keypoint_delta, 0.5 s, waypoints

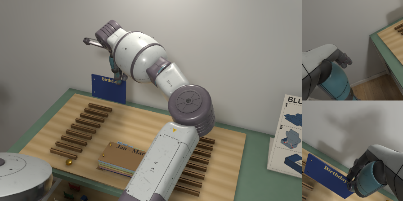R -123 742 1122, -3 99 -15, 37 15 92, 0, tips 22 48 153, 33 68 154, 9 66 154. L -710 742 991, 0 100 0, -21 0 -98, 119, tips 21 13 152, 30 -130 154, 6 -130 154. Base. Camera 985, 0 61 80, 100 -1 0

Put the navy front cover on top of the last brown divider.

R567558430462422380461444369t501514495i499495498m499493497 L500500500500500500501500500
